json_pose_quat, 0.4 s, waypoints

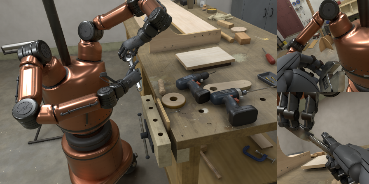R 418 68 1043, -52 81 -26, 70 58 40, 0, tips 55 80 66, 19 40 54, 5 40 51, -10 37 44. L 403 58 1130, -42 18 -89, 51 86 -7, 44, tips 12 -11 104, 19 -69 105, 4 -68 105, -11 -62 102. Camera 1032 -609 1519, -56 63 -54, 78 61 -10
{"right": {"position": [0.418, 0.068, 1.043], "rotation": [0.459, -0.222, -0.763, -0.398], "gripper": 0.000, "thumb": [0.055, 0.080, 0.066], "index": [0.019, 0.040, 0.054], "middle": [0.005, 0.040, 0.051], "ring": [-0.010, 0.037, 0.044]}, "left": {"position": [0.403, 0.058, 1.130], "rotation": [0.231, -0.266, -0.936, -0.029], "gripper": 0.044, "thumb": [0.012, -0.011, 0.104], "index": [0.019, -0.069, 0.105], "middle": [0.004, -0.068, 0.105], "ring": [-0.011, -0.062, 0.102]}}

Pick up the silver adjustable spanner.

{"right": {"rotation": [0.460, -0.222, -0.762, -0.397], "thumb": [0.053, 0.080, 0.067], "index": [0.019, 0.040, 0.051], "middle": [0.005, 0.041, 0.046], "ring": [-0.010, 0.038, 0.041]}, "left": {"position": [0.403, 0.058, 1.131], "rotation": [0.229, -0.266, -0.936, -0.032], "gripper": 0.055, "thumb": [0.012, -0.006, 0.103], "index": [0.019, -0.076, 0.105], "middle": [0.004, -0.074, 0.105], "ring": [-0.011, -0.068, 0.102]}}
